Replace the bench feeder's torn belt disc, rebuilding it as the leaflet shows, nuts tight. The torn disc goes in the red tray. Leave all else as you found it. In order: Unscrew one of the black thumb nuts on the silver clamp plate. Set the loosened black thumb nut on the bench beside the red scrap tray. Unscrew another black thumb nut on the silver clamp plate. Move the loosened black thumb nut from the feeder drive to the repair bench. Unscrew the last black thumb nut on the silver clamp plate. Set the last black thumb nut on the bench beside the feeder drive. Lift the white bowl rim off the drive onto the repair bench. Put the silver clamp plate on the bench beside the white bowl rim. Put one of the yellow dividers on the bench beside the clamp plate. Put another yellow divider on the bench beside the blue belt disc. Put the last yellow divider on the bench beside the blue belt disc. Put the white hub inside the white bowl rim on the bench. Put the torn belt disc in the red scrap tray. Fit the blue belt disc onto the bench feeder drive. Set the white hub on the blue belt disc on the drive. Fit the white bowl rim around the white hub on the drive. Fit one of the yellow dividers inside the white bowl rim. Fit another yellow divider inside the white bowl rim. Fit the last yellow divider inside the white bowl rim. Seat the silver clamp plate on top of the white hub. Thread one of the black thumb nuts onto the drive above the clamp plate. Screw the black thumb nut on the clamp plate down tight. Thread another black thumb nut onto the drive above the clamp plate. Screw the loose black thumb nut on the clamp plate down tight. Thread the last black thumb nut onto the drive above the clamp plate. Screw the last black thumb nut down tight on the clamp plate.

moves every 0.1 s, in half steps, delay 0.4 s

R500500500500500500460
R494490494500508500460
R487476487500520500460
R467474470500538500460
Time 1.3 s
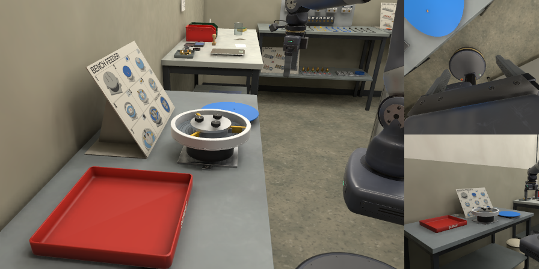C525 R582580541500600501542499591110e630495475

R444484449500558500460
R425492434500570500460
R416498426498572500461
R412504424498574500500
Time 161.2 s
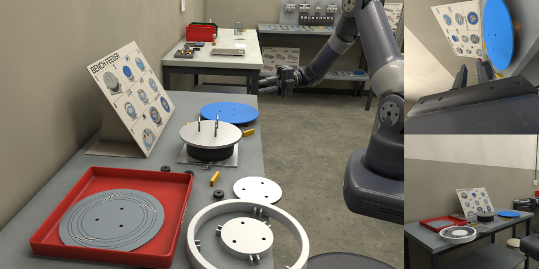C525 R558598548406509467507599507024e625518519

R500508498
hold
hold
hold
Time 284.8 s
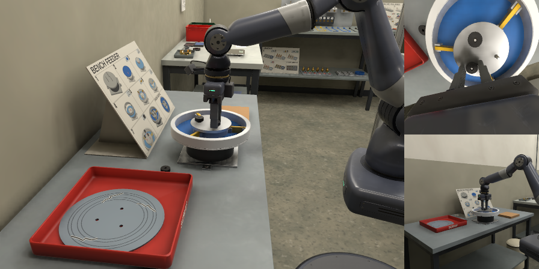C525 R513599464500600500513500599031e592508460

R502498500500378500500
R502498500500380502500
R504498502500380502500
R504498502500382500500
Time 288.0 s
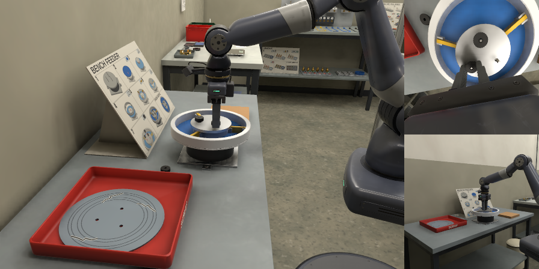C525 R513599464500600501517499599024e592508460

R500498502500620500500
R500498502500620500500
R502498502500620500500
R502498502500620498500
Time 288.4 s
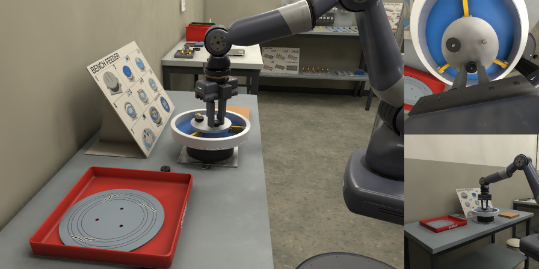C525 R513599464500600500588499547024e592508460

R502498502500620498500
R502498502500620498500
R502498502500614498500
R502498502500570498500
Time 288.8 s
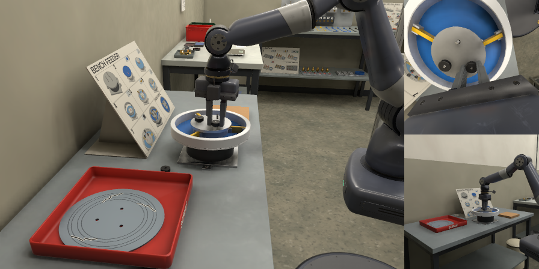C525 R513599464500600500592500461024e592508460

hold
R502498502500504500500
hold
hold
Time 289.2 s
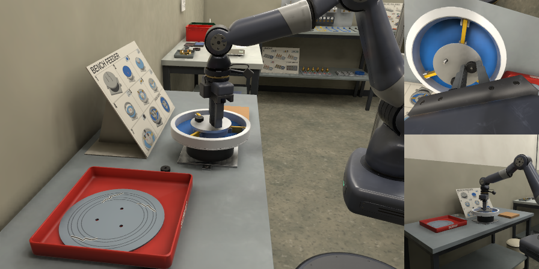C525 R513599464500600500529500404024e592508460

R502498502500450500515
R502498502500400500507
R502498500498380500500
R502498500498380500500
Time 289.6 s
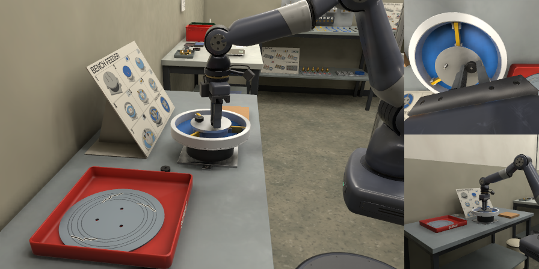C525 R513599464500600500518500402024e592508460

R502498500500380502500
R502498502500380502500
R504498500500380500500
R504500500500380500500
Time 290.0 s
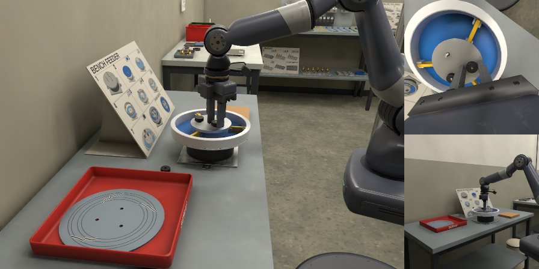C525 R513599464500600500569500428031e592508461

R502500500500380500500
R502498502500380500500
R502498502500380500500
R502498500498380500500
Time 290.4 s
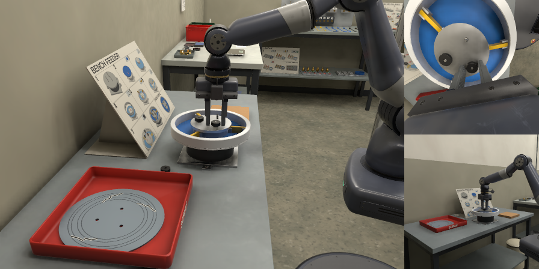C525 R513599464500600500600500508031e592508460

R502498500498380500500
R502498502500380502500
R502498502500380502500
R502498500500382500500
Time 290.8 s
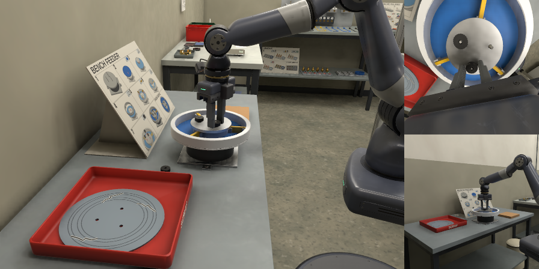C525 R513599464500600501555499583031e592508460

R502498500500382500500
R502498500500380502500
R502498502500378502500
R502500502500380500500
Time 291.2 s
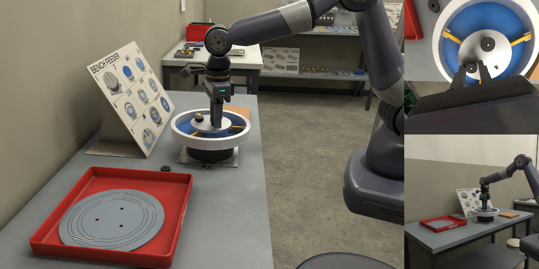C525 R513599464500600500469500595031e592508460

R502500500500380500500
R502498500500380500500
R504498500500380502500
R502498502500380502500
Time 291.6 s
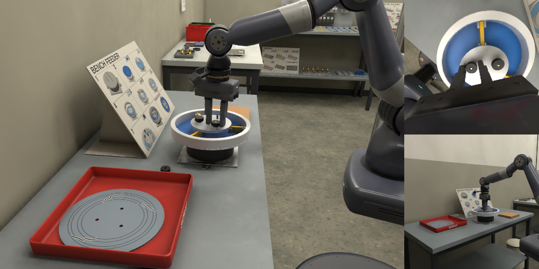C525 R513598464499600500411499546031e592508460

R502498502500380500500
R502498502500388500500
R502498500500430500500
hold
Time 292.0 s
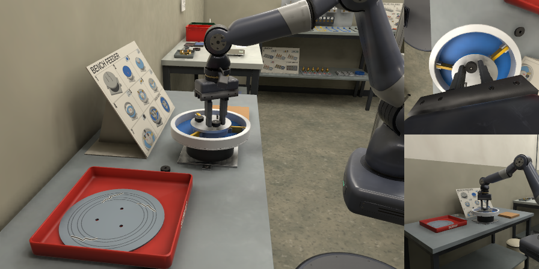C525 R513599464500600500414500449031e592508460

hold
hold
R502500500500550502469
R502500500500600500500
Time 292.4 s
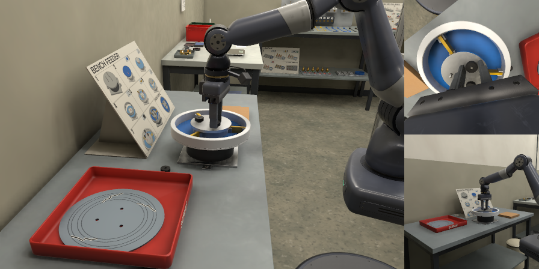C525 R513598464500600500471500404031e592508460

R504498502500618500500
R502498500500618500500
R502498500500620500500
R502498500500622500500
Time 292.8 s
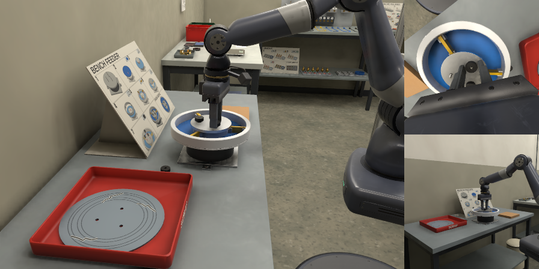C525 R513599464500600500469500405031e592508460

R502498500500622500500
R500498500500620500500
R500498500500620500500
R500498500500620500500
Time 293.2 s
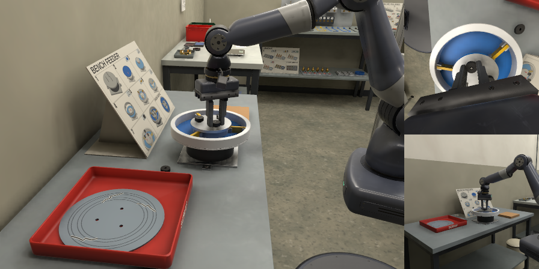C525 R513599464500600500404500473025e592508460

R500498500500620500500
R500496500500620500500
R500496500500620500500
R500496500500620500500
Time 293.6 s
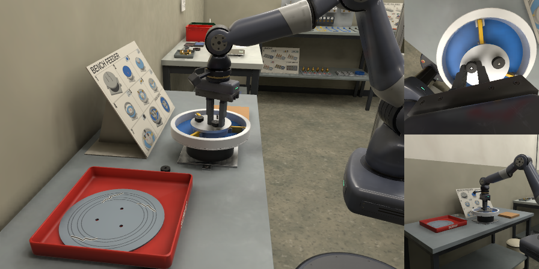C525 R513599464500600501419499559025e592508460

R500496502500620500500
R500496502500620500500
R500496502500620500500
R500496502500620500500
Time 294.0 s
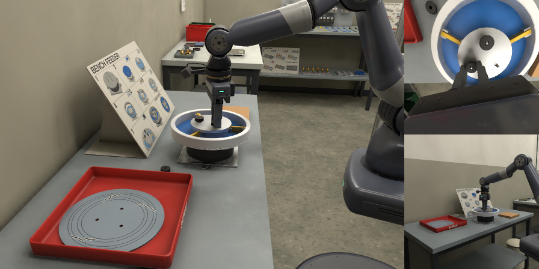C525 R513599464500600501485499599025e592508460

R500496502500620500500
R500496502500622500500
R500496502500620500500
R502496502500620500500
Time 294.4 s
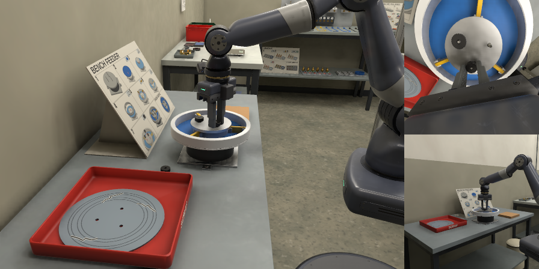C525 R513599464500600501568499574025e592508460

R502496502500620500500
R502496502500622500500
R502496502500620500500
R502496502500612498500
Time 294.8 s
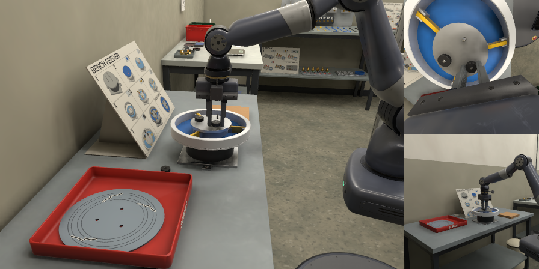C525 R513599464500600500598500482025e592508460

R502496502500570498500
R502496502500526500500
hold
hold
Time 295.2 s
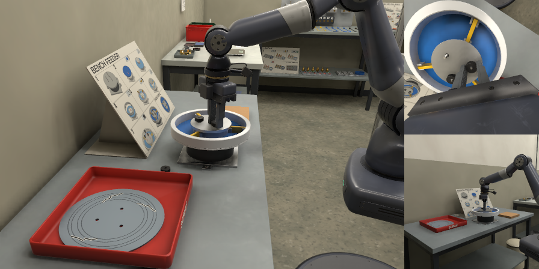C525 R513599464500600500548500412025e592508460

R502496502500450500514
R502496502500400500506
R504496502498380500500
R504498500498380500500
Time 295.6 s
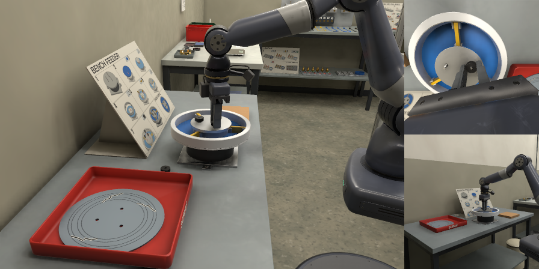C525 R513599464500600500518500402025e592508460

R502500500500380502500
R502500500500380502500
R502498500500380500500
R502498502500378500500
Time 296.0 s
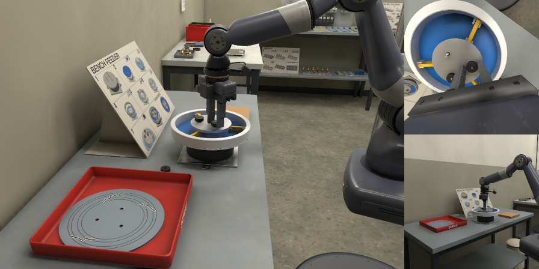C525 R513599464500600500560500420031e592508461

R502500502500378500500
R504498500500380500500
R502498500500380500500
R502498500500380500500
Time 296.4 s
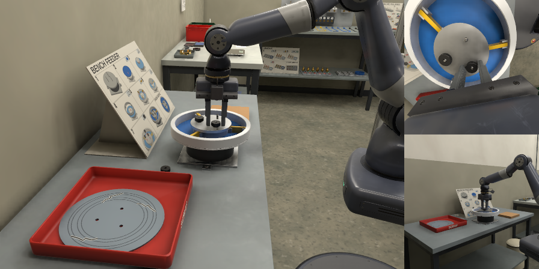C525 R513599464500600500600500508031e592508460

R502500502500382500500
R502498500500380500500
R502498500500380500500
R502498500498380500500
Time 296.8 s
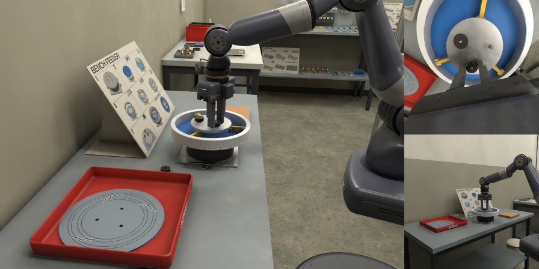C525 R513599464500600501555499584031e592508460

R502498502498382500500
R502498502500380502500
R502498502500380502500
R504498500500380500500
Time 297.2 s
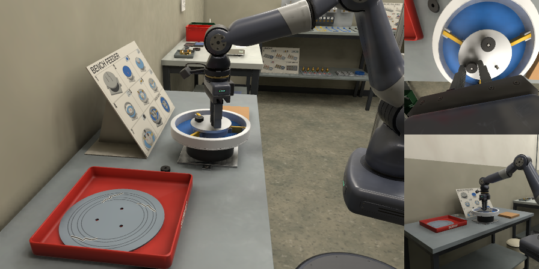C525 R513599464500600501469499595031e592508460

R502500500500380500500
R502500500500380502500
R502498502500380502500
R502498502500380500500
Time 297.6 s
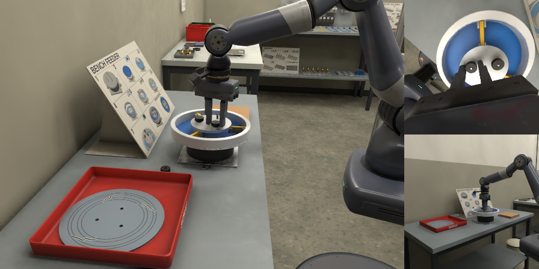C525 R513598464500600500406500535031e592508460

R502498500500380500500
R502498500500390500500
R502498500500430502500
R502498502500474500500
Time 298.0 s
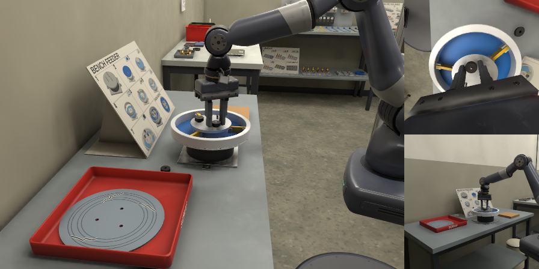C525 R513599464500600500414500449031e592508460

hold
hold
R502500500500550502469
R502500500500600502500
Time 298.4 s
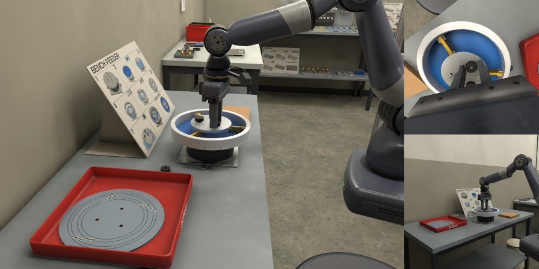C525 R513599464500600500469500405031e592508460

R502498500500620500500
R502498500498620500500
R502498500500622500500
R502498500500622500500
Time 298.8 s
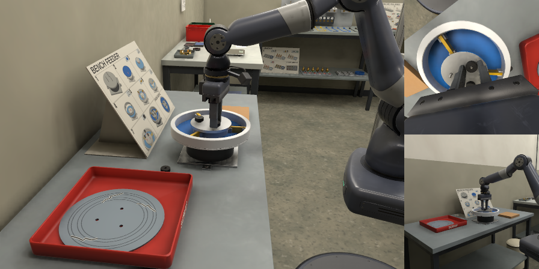C525 R513599464500600500460500408026e592508460

R502498500500620500500
R502498500500620500500
R500498500500620500500
R500498500500620500500
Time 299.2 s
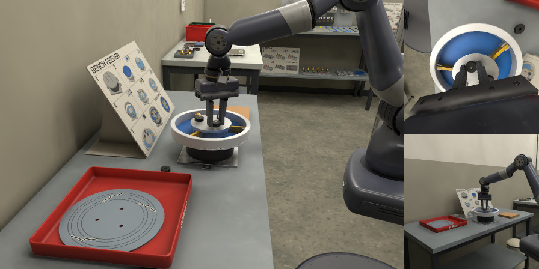C525 R513599464500600500404500473025e592508460

R500498500500620500500
R500498500500620500500
R500498500500622500500
R500498500500622500500
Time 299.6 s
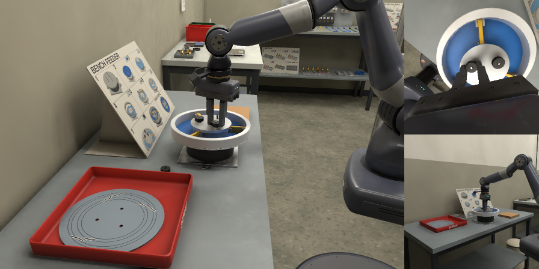C525 R513599464500600501419499559025e593508460

R500498502500620500500
R500498502500622500500
R502498502500622500500
R502498500500622500500
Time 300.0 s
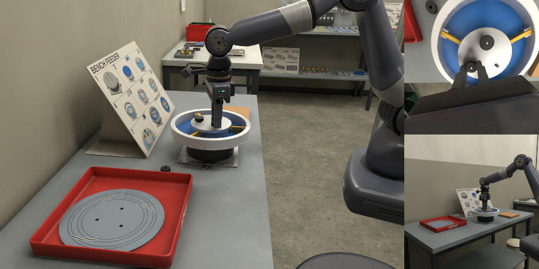C525 R513599464500600501495499600025e592508460

R502498500500622500500
R502498500500622500500
R502498500500624500500
R502498502500616500500
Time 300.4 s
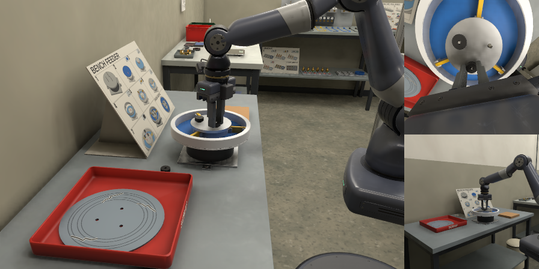C525 R513599464501600500575499566023e592508460

R502498502502574500500
R502498500500530500500
R500498500500510500500
hold
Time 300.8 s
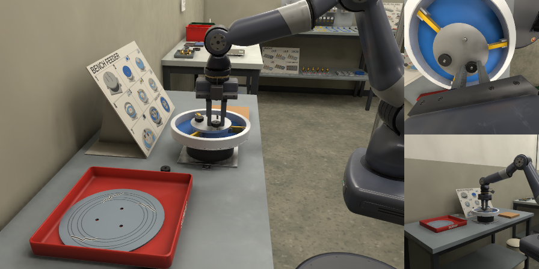C525 R513599464500600500600500495026e592508461

R500498500500512500500
R500498500500552500500
R502498502500598500500
R502498502500620500500
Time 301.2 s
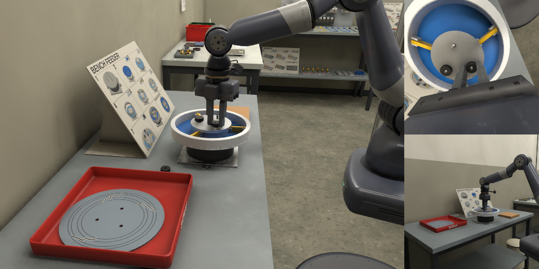C525 R513599464500600500589500454024e592508460

R502498502500614500500
R502498502500574500500
R502498502
R502498502500508500500
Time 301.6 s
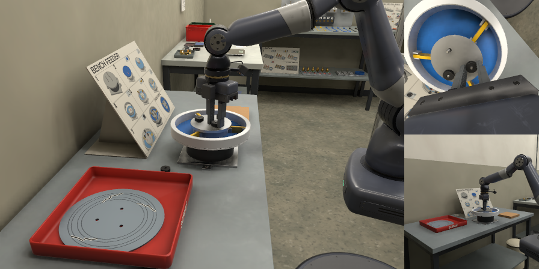C525 R513599464500600500575500433026e592508460

hold
R502498502500504500514
R502498502500502500508
R502498500500502500500
